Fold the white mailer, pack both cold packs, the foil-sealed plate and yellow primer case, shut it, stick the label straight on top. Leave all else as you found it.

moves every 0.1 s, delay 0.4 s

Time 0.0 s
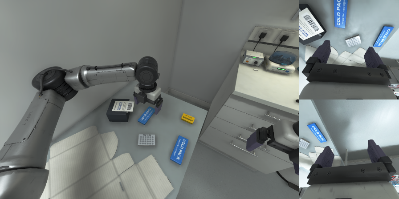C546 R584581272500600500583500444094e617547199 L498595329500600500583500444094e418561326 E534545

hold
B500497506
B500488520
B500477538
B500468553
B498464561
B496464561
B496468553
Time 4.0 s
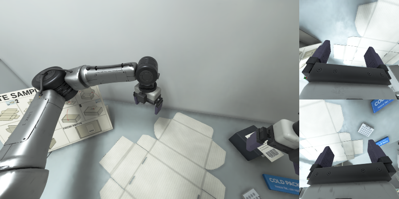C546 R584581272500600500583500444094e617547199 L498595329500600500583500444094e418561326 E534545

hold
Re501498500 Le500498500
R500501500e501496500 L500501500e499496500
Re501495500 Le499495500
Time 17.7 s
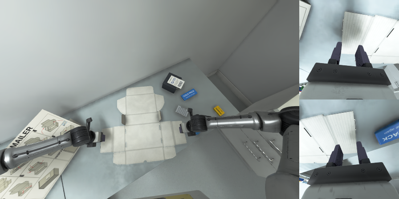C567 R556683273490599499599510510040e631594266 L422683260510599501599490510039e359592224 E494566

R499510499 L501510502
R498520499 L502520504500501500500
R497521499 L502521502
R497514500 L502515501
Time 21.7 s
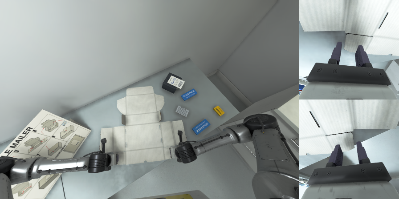C566 R539689242491600499599509509040e617616265 L445690233509600501599491509039e367610226 E494566

R494500500 L507501501500500500500
R494499499 L506500501
R496496500 L505496500
R497491500e498497505 L505491500e500497504
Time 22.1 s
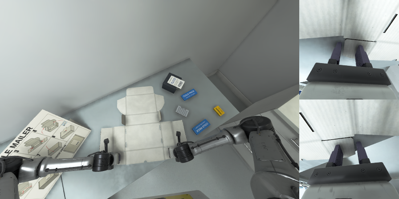C566 R538695242492600499599508509040e615619264 L446695233509600501599491509039e369613226 E494566

R496486500 L505487500e499495505
R494484500 L506484501
R492484499 L508483501
R492485499500500502500 L508485501
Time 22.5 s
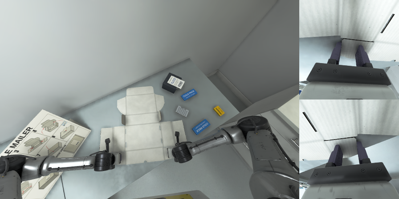C566 R537695242492600499599508509041e613620265 L448695233508600501599492509041e370615227 E494566

R499493500500500505500 L501493500501500495500
R508502501499500509500 L492502499501500491500
R512509501499500511500 L489509498501500489500
R510512501499500511500 L490512498501500489500
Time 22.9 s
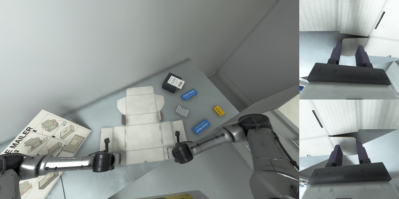C566 R536689242493600499599507509041e613618267 L449689233507600501599493509041e370613229 E494566

R504513500499500510500 L496514500501500490500
R499512500499500509500 L500513500501500491500
R494508500 L506507501
R490502499e492505505 L510501501
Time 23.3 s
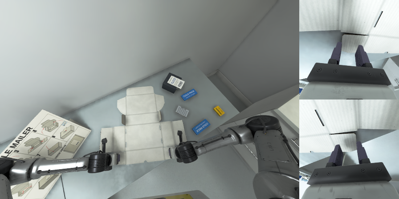C566 R538689242483598498598518509040e620615263 L447689233517598502598483509039e365609224 E494566

R489494499 L511493501
R491486500500500501500 L509487501500500499500
R486480499500500503500 L514480501500501497500
R480476498500500504500 L520476502500501495500e502498509
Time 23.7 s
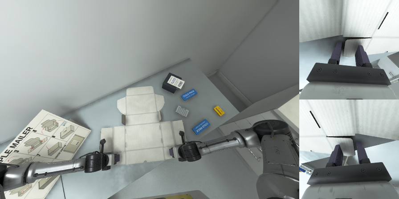C566 R538694242471596497595529509040e624615259 L447694233529596503595471509039e364608221 E494566

R473474498499500507500 L528474503501500493500
R468474497499500510500e487505509 L533475504501500491500
R462482496499500509500e478512511 L539482504501500491500
R457492495499500506500e468520511 L542492504501500493500
